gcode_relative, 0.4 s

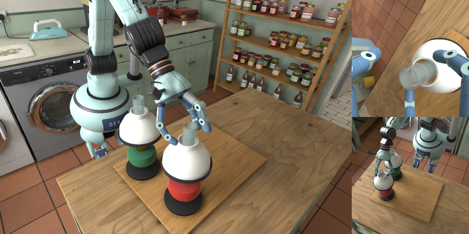R 638 -61 296, 65 6 -76, -76 -5 -65, 84, tips 0 -57 147, 41 22 147, -42 22 147. Base. Camera 931 -365 633, -62 53 -58, 63 77 4

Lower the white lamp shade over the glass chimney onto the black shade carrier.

G91 G1 X-29.0 Y3.2 Z37.7 A0.0 B0.0 C0.0 S104.5
M100 (thumb) 0.0 1.5 0.1
M100 (index) 2.5 2.1 0.1
M100 (middle) -2.4 2.1 0.4
